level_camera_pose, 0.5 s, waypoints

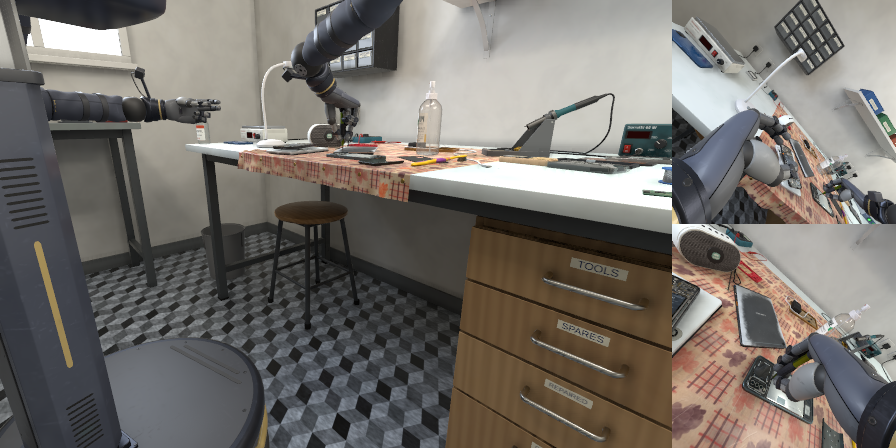R 17 41 958, 11 99 13, 69 -17 70, 2, tips 16 38 124, 25 57 126, 6 53 124, -10 43 56, -22 42 50. L -383 -48 1109, 97 0 -24, -24 0 -97, 35, tips 15 -22 124, 24 -72 125, 6 -72 125, -10 -40 66, -22 -39 59. Base. Camera 856, 0 29 96, 100 0 0
R504510489511599513569483570002t500500500i500500500m500500500r500500500l500500500 L404488527597500476476500403035t500500500i500500500m500500500r500500500l500500500 B500500500

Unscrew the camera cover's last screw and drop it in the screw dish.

R504512489505599515541485590000t500512496i497490496m500496498r500499501l501500500 L404488528597500476476500403035t500499500l500500499
